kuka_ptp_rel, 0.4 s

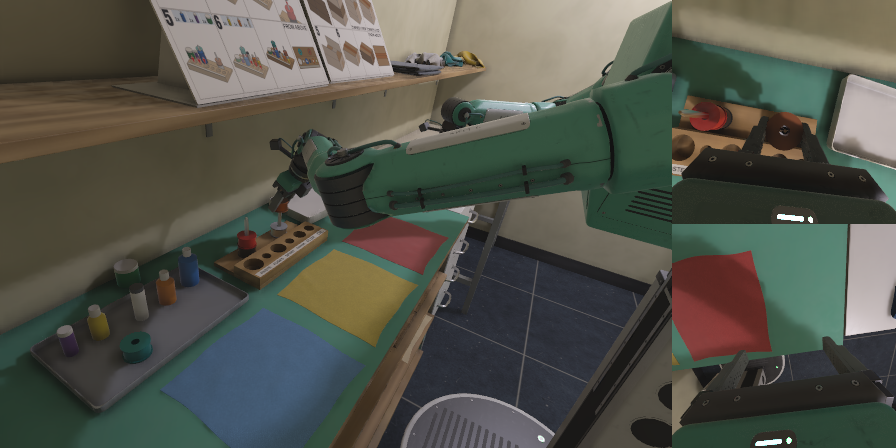R joints 30 67 -44 121 -113 91 -135, 446 -367 162, 0 0 -100, 0 -100 0, 110. L joints 64 10 -80 63 40 -66 -121, 776 22 109, 50 0 -87, 0 -100 0, 46. Torso joints 736. Base. Camera 237 743 546, 39 -79 -48, -86 -49 10

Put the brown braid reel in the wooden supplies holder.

L: PTP_REL {A1 -0.61, A2 -0.39, A3 -0.23, A4 -1.05, A5 -0.41, A6 0.97, A7 -0.02}
L: GRIP(35.8)
